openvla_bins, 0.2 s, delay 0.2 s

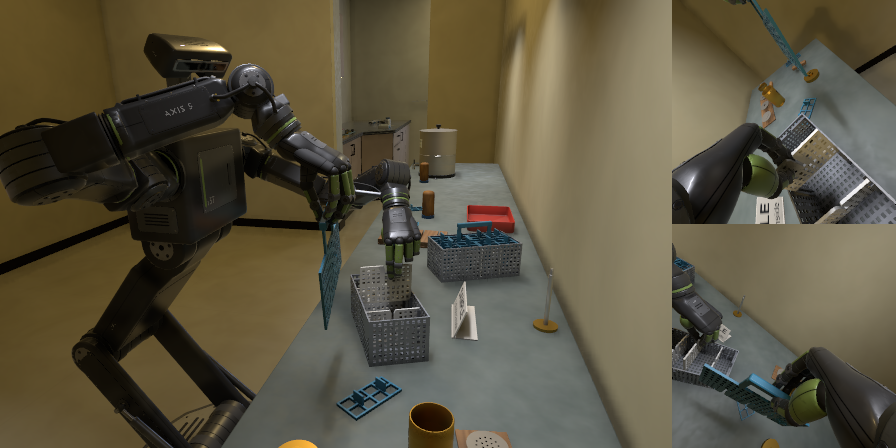R -11 -17 720, 7 94 33, 99 -1 -17, 7, tips 17 31 125, 25 52 126, 5 54 126, -12 55 121, -27 51 109. L 127 103 964, 9 97 24, 3 -25 97, 0, tips 16 -38 124, 24 -54 126, 8 -51 124, -10 -43 56, -22 -42 51. Base. Camera 530, -3 -96 -29

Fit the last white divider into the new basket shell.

128 128 128 128 128 128 0 128 128 128 128 128 128 128 128 128 128 128 128 128 128 128 128 129 128 128 128 128 0 128 128 128 128 128 128 128 128 128 128 128 128 128 128 128 128 128 128
